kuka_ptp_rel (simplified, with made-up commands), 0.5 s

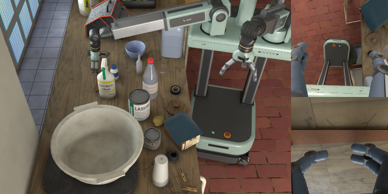R joints 70 80 267 0 -76 -82, 290 -824 24, 2 -7 -100, 98 21 1, 41, tips 0 -30 130, 12 29 131, -12 28 131. L joints -22 113 163 0 -113 112, 547 -30 371, 0 0 -100, 0 -100 0, 126, tips 0 75 145, 12 -74 147, -12 -74 147. Torso joints 634. Camera 1766 -192 1449, -67 -15 -73, -22 98 0

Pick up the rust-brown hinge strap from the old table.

R: PTP_REL {A1 0.52, A2 0.32, A3 -0.4, A4 1.49, A5 -2.77, A6 -32.29}
R: GRIP(41.4)
